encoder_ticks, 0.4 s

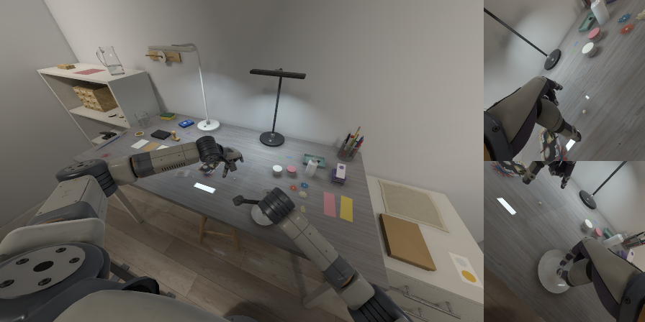R joints 36 4 -60 106 6 -95 49, 475 86 35, 0 0 -100, 97 26 0, 0, tips 16 37 124, 17 58 125, 6 45 62, -10 43 56, -22 42 51. L joints 56 59 -66 105 46 -52 29, 606 279 75, 16 9 -98, -93 34 -12, 72, tips 15 12 123, 16 -106 124, 6 -44 77, -10 -40 66, -22 -39 60. Torso joints 615. Base. Camera 127 33 585, 69 30 -66, 39 -92 0
2462,2091,1366,3249,2122,971,2606,0,16,37,124,17,58,125,6,45,62,-10,43,56,-22,42,51,2690,2725,1301,3239,2566,1452,2382,72,15,12,123,16,-106,124,6,-44,77,-10,-40,66,-22,-39,60,615,0,0,2048

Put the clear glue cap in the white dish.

2458,2093,1363,3245,2118,979,2607,0,17,47,121,18,48,122,6,45,62,-11,43,56,-21,42,51,2687,2724,1300,3238,2563,1454,2383,54,15,0,126,16,-93,127,6,-43,74,-10,-40,65,-21,-39,59,615,0,0,2048
